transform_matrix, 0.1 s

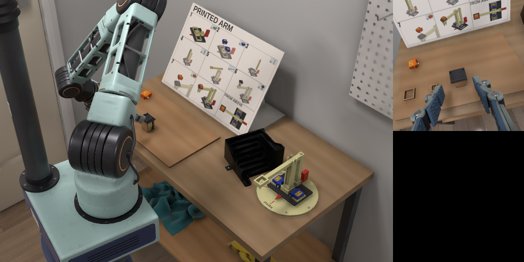R 289 445 105, 67 13 -73, 19 -98 1, 58. Base. Camera -258 -858 1211, 39 66 -64, 86 -51 0
matrix: 0.715 0.192 0.672 0.289 0.146 -0.981 0.125 0.445 0.684 0.008 -0.730 0.105; gripper: 0.058
base: 0.000 0.000 0.000

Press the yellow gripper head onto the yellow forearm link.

matrix: 0.716 0.194 0.671 0.293 0.146 -0.981 0.128 0.445 0.683 0.007 -0.730 0.102
